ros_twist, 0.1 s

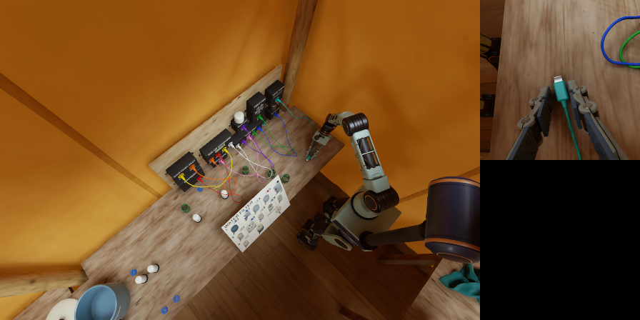R 444 -148 34, -11 54 -84, 98 20 -1, 25. Base. Camera 264 626 1453, 31 -26 -91, -68 -73 -3

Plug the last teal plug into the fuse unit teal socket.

twist: {linear: {x: -0.002, y: -0.002, z: -0.027}, angular: {x: 0.00, y: 0.00, z: 0.00}}
gripper: {position: 0.025}
cmd_vel: {linear: {x: 0.000, y: 0.000}, angular: {z: 0.00}}
